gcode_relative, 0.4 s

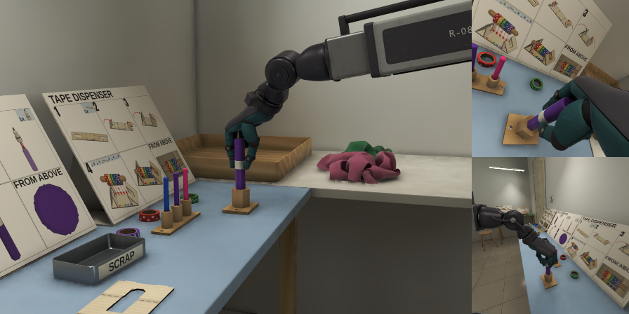R 634 -253 907, -1 -1 -100, 79 -61 0, 15, tips 17 34 121, 24 66 123, 6 60 123, -8 30 75, -18 31 67. Base. Camera 516 857 1117, 12 -98 -17, -99 -12 -1

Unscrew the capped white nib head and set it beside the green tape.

G91 G1 X-0.1 Y-2.0 Z-0.3 A0.0 B0.1 C43.3 S0.0
M100 (thumb) 2.5 5.9 -2.8
M100 (index) -0.5 -4.8 -1.4
M100 (middle) -0.2 -4.9 -2.7
M100 (ring) 0.3 -1.6 -5.1
M100 (little) 0.9 -0.6 -6.9
